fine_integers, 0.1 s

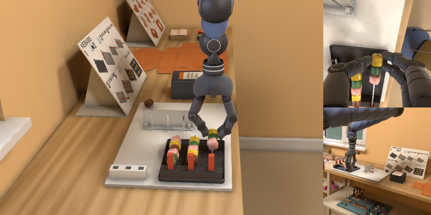R 528 85 65, 0 0 -100, -94 -35 0, 22, tips 0 -22 176, 15 22 178, -15 21 178. Base. Camera 147 1182 651, 41 -82 -40, -90 -43 -4
52834,8465,6510,-25771,17922,67,2158,0,-2242,17604,1517,2199,17799,-1517,2133,17792,0,0,0

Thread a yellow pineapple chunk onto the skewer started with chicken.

52612,9000,6509,-25767,17918,76,674,0,-953,17117,1517,1188,17439,-1517,1114,17461,1,-2,1
